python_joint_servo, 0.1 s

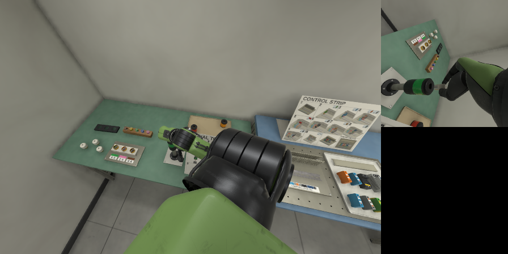R joints -18 24 138 -72 -17, 400 -275 274, 26 -51 -82, 92 40 4, 4, tips 15 34 123, 16 60 124, 7 45 63, -10 43 55. Torso joints 858. Base. Head -52 54. Camera 95 -57 843, 36 -46 -81, -79 -61 0
arm.servo_j([-0.307, 0.418, 2.409, -1.260, -0.305])
arm.gripper.move(0.004)
arm.move_thumb(0.015, 0.034, 0.123)
arm.move_index(0.016, 0.060, 0.124)
arm.move_middle(0.007, 0.045, 0.063)
arm.move_ring(-0.010, 0.043, 0.055)
torso.move(0.858)
base.move(0.000, 0.000, 0.000)
head.move(-0.909, 0.942)

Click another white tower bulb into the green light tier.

arm.servo_j([-0.272, 0.371, 2.393, -1.324, -0.335])
arm.gripper.move(0.000)
arm.move_thumb(0.017, 0.049, 0.118)
arm.move_index(0.018, 0.046, 0.119)
head.move(-0.906, 0.942)
